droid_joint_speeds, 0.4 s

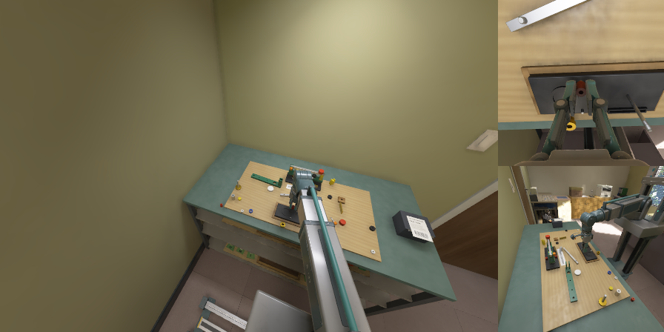R joints -17 85 92 23 0 -85 16, 598 165 60, 0 -1 -100, 1 -100 1, 14. Torso joints 629. Base. Camera 32 201 844, 68 27 -69, 37 -93 0

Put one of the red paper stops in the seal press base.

[0.00, -0.03, 0.000, 0.001, 0.00, 0.03, 0.00, 1.00, 0.000, 0.000, 0.000, 0.000]
